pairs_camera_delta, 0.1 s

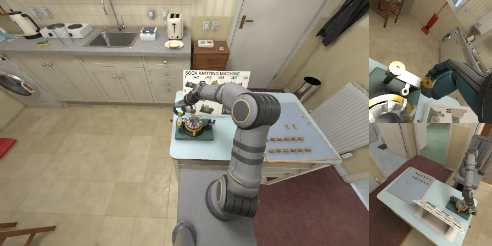R -28 -57 750, 0 59 81, -94 -26 20, 21, tips 11 22 104, 20 56 105, 5 55 105. Base. Camera 699, 0 -58 -81

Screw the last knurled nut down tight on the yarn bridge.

position x=+0 y=+2 z=-1 rotation rx=+0.5 ry=+18.4 rz=+25.5 grip=-15 thumb thumb_x=+3 thumb_y=+14 thumb_z=-3 index index_x=-1 index_y=-5 index_z=-1 middle middle_x=+0 middle_y=-5 middle_z=-2 | base forward=+0 left=+0 turn_left=+0.0
